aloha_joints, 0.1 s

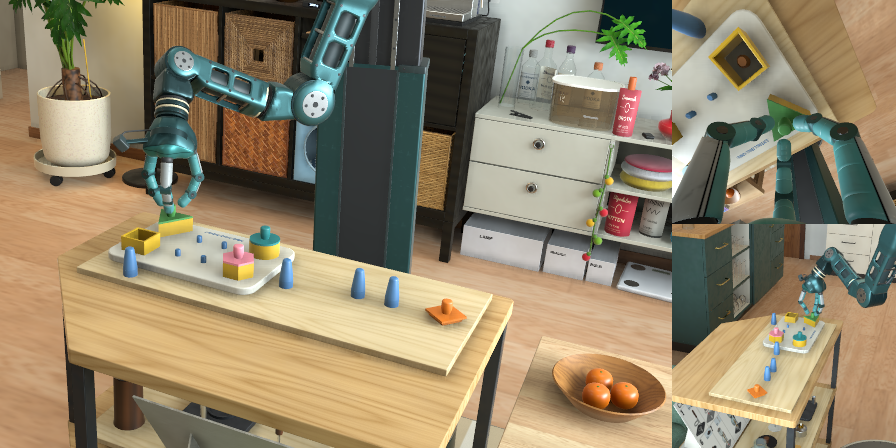R joints 59 14 99 36 -94 119, 343 -334 88, 0 0 -100, -98 -18 0, 26, tips 0 -22 152, 19 11 152, -18 11 152. Torso joints 702. Base. Camera 1721 159 647, -92 -12 -38, -16 98 7
[1.025, 0.246, 1.726, 0.633, -1.644, 2.080, 0.18, 0.000, -0.022, 0.152, 0.019, 0.011, 0.152, -0.018, 0.011, 0.152, 0.702, 0.000, 0.000, 0.000]

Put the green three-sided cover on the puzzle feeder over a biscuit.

[1.018, 0.230, 1.816, 0.648, -1.680, 2.105, 0.20, 0.000, -0.023, 0.152, 0.020, 0.012, 0.153, -0.021, 0.012, 0.153, 0.702, 0.000, 0.000, 0.000]
